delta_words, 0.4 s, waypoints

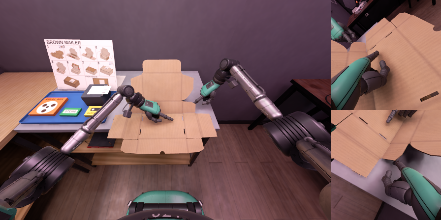R 257 454 452, 37 93 -1, -93 37 2, 0, tips 38 83 86, 27 143 97, 6 36 72, -9 33 67, -19 33 63. L -64 489 349, -2 100 1, -100 -2 -5, 0, tips 37 -83 86, 26 -144 97, 6 -36 72, -9 -33 67, -20 -34 62. Base. Head 0 41. Camera 1285, 0 75 66, 100 0 0

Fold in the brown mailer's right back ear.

R left 1t501500500i500500500m500499500r500500501l501501500 L down 23 tipaway 0t500500500i501494492m501500500r500500500l500500500
